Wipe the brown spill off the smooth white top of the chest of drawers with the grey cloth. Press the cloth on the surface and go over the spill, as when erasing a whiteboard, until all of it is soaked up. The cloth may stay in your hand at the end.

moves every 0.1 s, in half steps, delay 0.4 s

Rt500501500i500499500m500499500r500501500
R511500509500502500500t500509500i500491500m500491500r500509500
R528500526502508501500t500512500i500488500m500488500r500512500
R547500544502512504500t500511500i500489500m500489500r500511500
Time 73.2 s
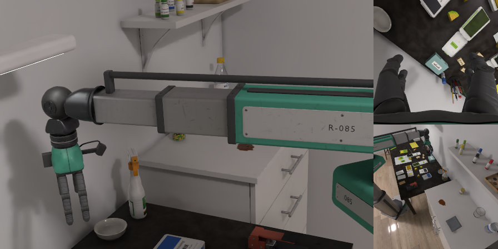C520 R426639519500600500532500405126t518426647i518574647m482574647r482426647e449578511

R563500559502516504500t500508499i500490499m500490499r500510499
R572500570503520503500t500506500i500489500m500489500r500511500
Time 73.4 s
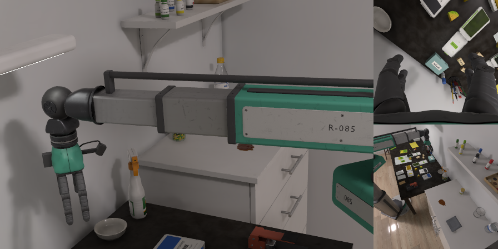C520 R426639520500600500532500405126t518427647i518573647m482573647r482427647e449578511

R575500575503522503500t500505500i500489500m500489500r500511500
R577500576502522504500t500506500i500488500m500488500r500512500
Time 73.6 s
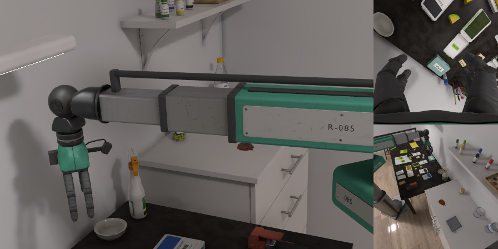C520 R431639525499600501527501404108t518438647i518562647m482562647r482438647e455578515

R579500578503520505500t500507500i500489500m500489500r500511500
R577500579505520504500t500508500i500489500m500489500r500511500
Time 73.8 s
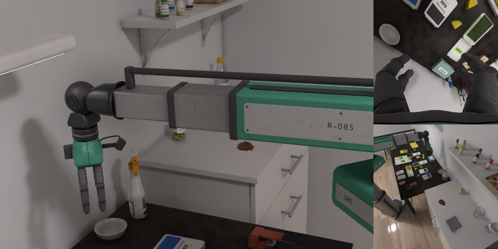C520 R437639530498600501522502402100t518441647i518557647m482557647r482443647e459578518

R574500579503522503500t500508500i500488500m500488500r500512500
R573500581503522503500t500509500i500488500m500488500r500512500
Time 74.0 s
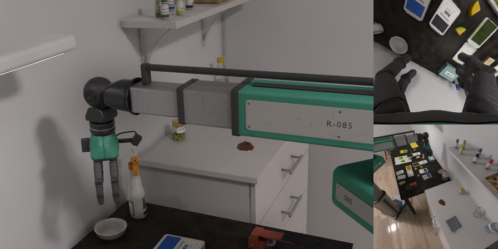C520 R448639541496600502511503401088t518445647i518549647m482549647r482451647e472578528

R573500581505522504500t500509500i500495500m500495500r500505500
R573498581505522504500t500510500i500495500m500495500r500505500
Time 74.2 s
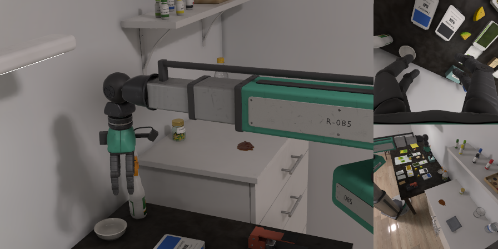C520 R457639550494600504503504400076t518450647i518542647m482542647r482458647e481578534

R572498583503520503500t500511500
R569498583503520503500t500508499i500485497m500485497r500515497
